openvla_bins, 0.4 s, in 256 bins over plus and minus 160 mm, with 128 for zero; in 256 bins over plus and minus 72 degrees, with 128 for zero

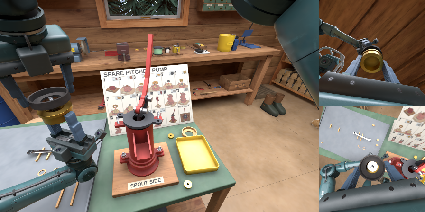R -227 -27 297, -24 64 73, 71 -40 58, 71. L -229 21 332, 0 -83 -57, -95 -17 25, 58. Base. Head -11 34. Camera 507, 0 -82 -57

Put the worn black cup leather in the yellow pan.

178 117 127 126 124 126 149 128 128 128 128 128 128 111 128 128 128 128 128
